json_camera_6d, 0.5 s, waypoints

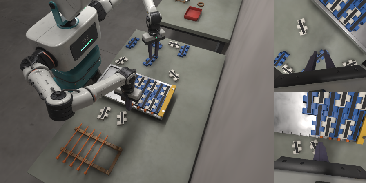R -44 86 1057, 0 60 80, 90 35 -27, 0. L 101 -227 1261, 3 63 78, -91 35 -24, 29. Base. Camera 1827, 0 -59 -80
{"right": {"position": [-0.044, 0.086, 1.057], "rotation": [0.444, -0.721, 0.533, 0.896, 0.354, -0.267], "gripper": 0.000}, "left": {"position": [0.101, -0.227, 1.261], "rotation": [0.423, 0.695, -0.581, -0.905, 0.349, -0.242], "gripper": 0.029}, "base": [0.000, 0.000, 0.000]}

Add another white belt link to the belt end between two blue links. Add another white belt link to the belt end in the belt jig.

{"right": {"position": [-0.064, 0.079, 1.040], "rotation": [0.707, -0.568, 0.422, 0.707, 0.568, -0.421], "gripper": 0.014}, "left": {"position": [0.183, -0.304, 1.324], "rotation": [0.057, 0.789, -0.611, -0.998, 0.059, -0.018], "gripper": 0.029}, "base": [0.000, 0.000, 0.000]}
